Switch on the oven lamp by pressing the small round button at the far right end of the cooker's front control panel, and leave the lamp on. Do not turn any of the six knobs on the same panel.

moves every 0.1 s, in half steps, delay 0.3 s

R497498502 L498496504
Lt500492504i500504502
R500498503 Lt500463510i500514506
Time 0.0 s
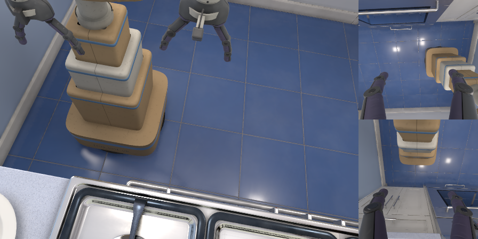C564 R429624359500600500599500485126t500426646i500574647e379537369 L518609348500600500401500515126t500575646i500426647e553519387

L498498501t500431507i500537510
Lt500411489i500557507
Lt500424476i500545504
Lt500456478
Li500513499
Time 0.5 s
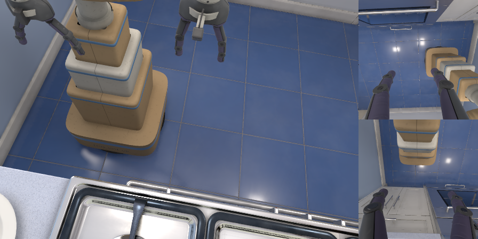C564 R429624359500600500599500485126t500426646i500574647e379537369 L518609348500600500401500515057t500522657i500448655e553519387

Lt500490493i500520498
Lt500497496i500528489
Lt500509500i500525473
Lt500519501i500520457
Lt500519502i500513460
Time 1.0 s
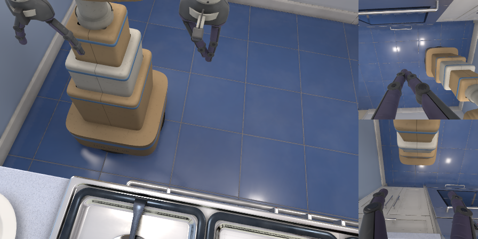C564 R429624359500600500599500485126t500426646i500574647e379537369 L518609348500600500401500515000t500479644i500470658e553519387

Lt500515503i500513469
Lt500507500i500499489
Lt500503500i500498497
Li500500496
L498498501498500501500t500500501i500501496
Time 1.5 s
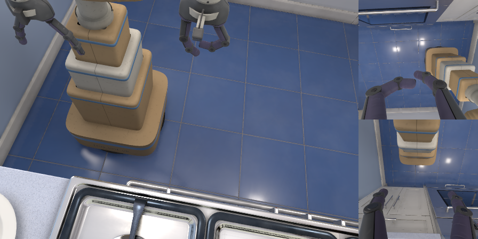C564 R429624359500600500599500485126t500426646i500574647e379537369 L518609348500600500401500515000t500499644i500488614e553519387

L496500495497500505500i500501497
L492504483493498513500
L491508469487496523500t500499500i500501499e530530509
L493512455482494529500e541542516
L492514441477490536500i500501499e550558519
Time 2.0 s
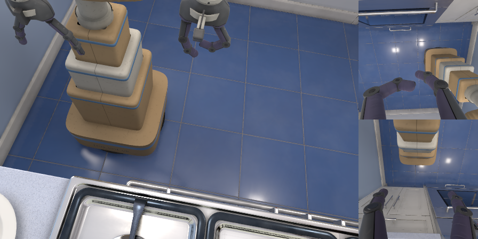C564 R429624359500600500599500485126t500426646i500574647e379537369 L517610347497600498401497515000t500501646i500487609e554520387

L492518428470488543500t500499501e560582522
L496524417466484547500e560594524
L501530410463480547500e554612521
L503540404460476544500e546628517
L502554405461472541500e533646510
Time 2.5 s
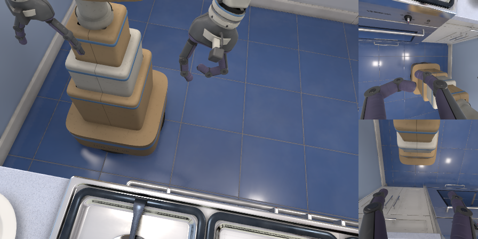C564 R429624359500600500599500485126t500426646i500574647e379537369 L515614331468592479405469511000t500500646i500488608e565533391

L498568410466470537500
R497496502e503498500 L486580417469468532500e499654496
L475592429474468525500e481648489
L453596440480470520500e464638480
L436602454487474515500e451630473
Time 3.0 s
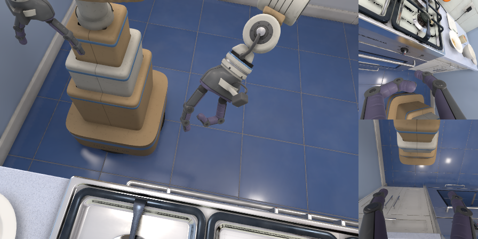C564 R429624359500600500599500485126t500426646i500574647e378537369 L515627306447564444421439505000t500500647i500488608e575565395

L423594466492478509500e441612470
L412588478495482504500e435600469
L407572489498488501500e434582471
L411560496499492498500e438568472
L424544501e446550476
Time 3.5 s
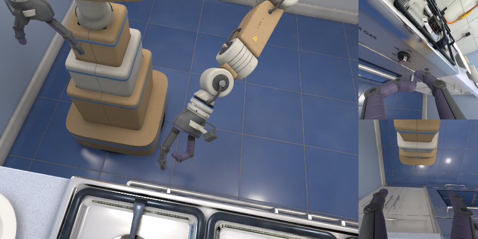C564 R429624359500600500599500485126t500426646i500574647e378536369 L504650293453550427430429497000t500500647i500488608e566599390

L440530504e458534482
L458516505500498500500e470520488
L478506502
hold
hold
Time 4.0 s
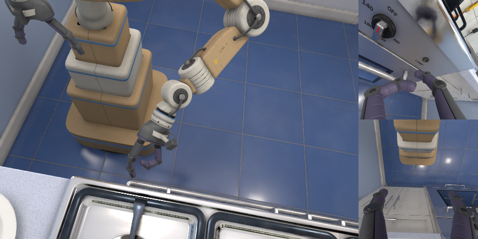C564 R429624359500600500599500485126t500426646i500574647e379536369 L484665291457549424430429493000t500500647i500488608e552614383

hold
hold
L498496504
L498492504
L498492504
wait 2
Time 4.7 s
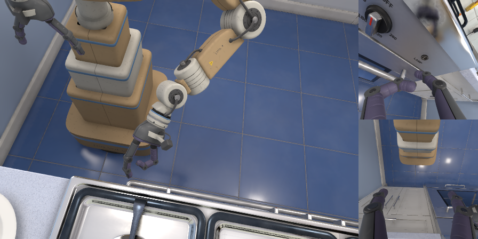C564 R429624359500600500599500485126t500426646i500574647e379536369 L481666291458549424430429493000t500500647i500488608e550616383

L498488494
L496478482
L495474474
L495476471
L495484474
L494492477
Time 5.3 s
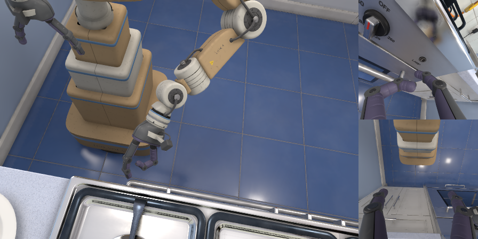C564 R429624359500600500599500485126t500426646i500574647e379536369 L481664289458549424430429493000t500500647i500488608e550615382

L495496484
L497498490
L498496494
Lt500501500
hold
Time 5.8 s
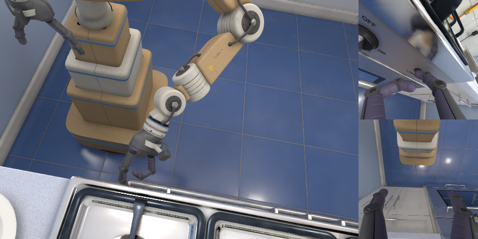C564 R429624359500600500599500485126t500426646i500574647e379536369 L480661283458549424430429493000t500500647i500488608e547614377

hold
L502496522
L506494546t500502501
L511490573
L512484587t500501500
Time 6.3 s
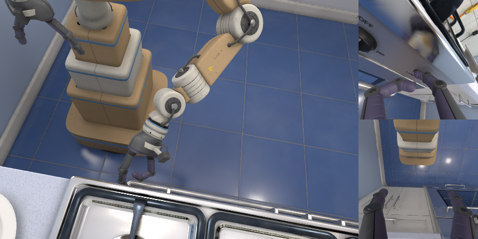C564 R429624359500600500599500485126t500426646i500574647e379536369 L480662282458549424430429493000t500499646i500488608e547614376

L512480590t500499500
L511480583t500499500
L508482562
L506484546
L501490524
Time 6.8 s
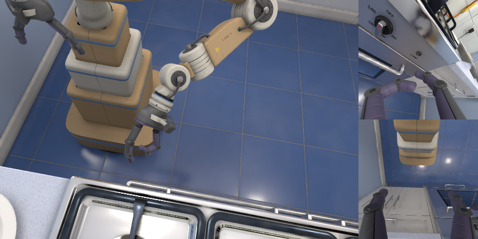C564 R429624359500600500599500485126t500426646i500574647e379536369 L483659301458549424430429493000t500500646i500488608e556611387

hold
hold
hold
hold
hold
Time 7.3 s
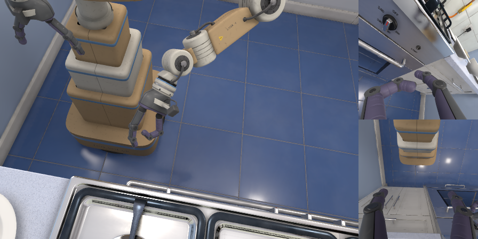C564 R429624359500600500599500485126t500426646i500574647e379536369 L484657309458549424430429493000t500500646i500488608e561608392

hold
hold
hold
hold
hold
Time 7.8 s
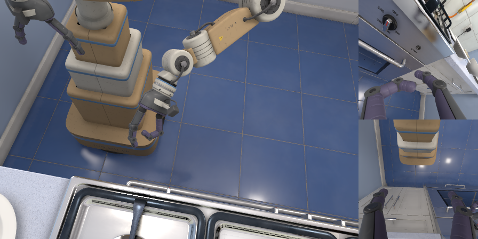C564 R429624359500600500599500485126t500426646i500574647e379536369 L484656309458549424430429493000t500500646i500488608e561608392

hold
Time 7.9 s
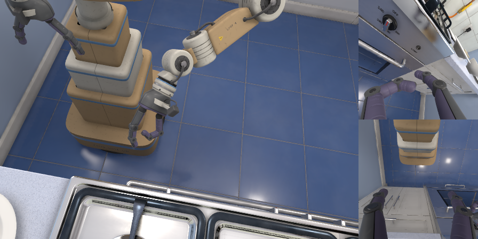C564 R429624359500600500599500485126t500426646i500574647e379536369 L484657309458549424430429493000t500500646i500488608e561608392

hold
hold
hold
hold
hold
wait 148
done
